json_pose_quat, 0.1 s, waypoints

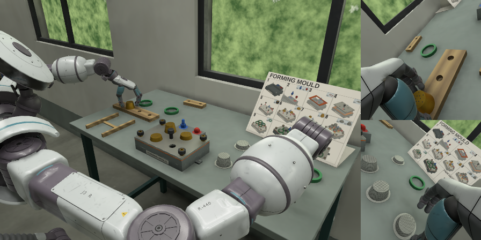R 750 -617 939, 1 0 -100, 87 50 1, 64, tips 21 16 153, 34 100 155, 9 100 155. L 724 365 907, 0 0 -100, -92 40 0, 58, tips 21 -19 153, 33 -97 154, 9 -97 154. Base. Camera 37 -964 1511, 56 70 -44, 78 -63 -3
{"right": {"position": [0.750, -0.617, 0.939], "rotation": [0.002, 0.502, 0.865, 0.002], "gripper": 0.064, "thumb": [0.021, 0.016, 0.153], "index": [0.034, 0.100, 0.155], "middle": [0.009, 0.100, 0.155]}, "left": {"position": [0.724, 0.365, 0.907], "rotation": [0.001, -0.547, 0.837, -0.001], "gripper": 0.058, "thumb": [0.021, -0.019, 0.153], "index": [0.033, -0.097, 0.154], "middle": [0.009, -0.097, 0.154]}, "base": [0.000, 0.000, 0.000]}

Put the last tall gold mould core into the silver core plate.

{"left": {"position": [0.724, 0.365, 0.908], "gripper": 0.032, "thumb": [0.021, -0.034, 0.153], "index": [0.033, -0.083, 0.154], "middle": [0.009, -0.084, 0.154]}}
